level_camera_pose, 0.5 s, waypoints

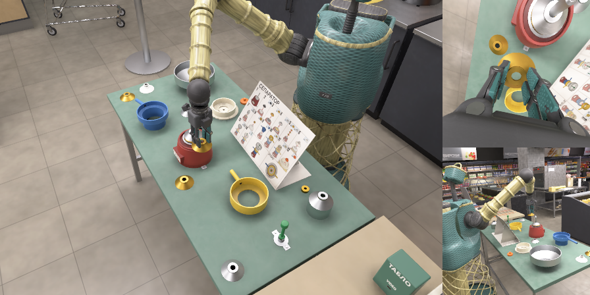R -76 958 1001, 0 100 -1, 81 0 58, 35. Base. Camera 1192, 0 71 70, 100 0 0
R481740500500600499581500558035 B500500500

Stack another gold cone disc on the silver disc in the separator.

R470726531501600500581500559028
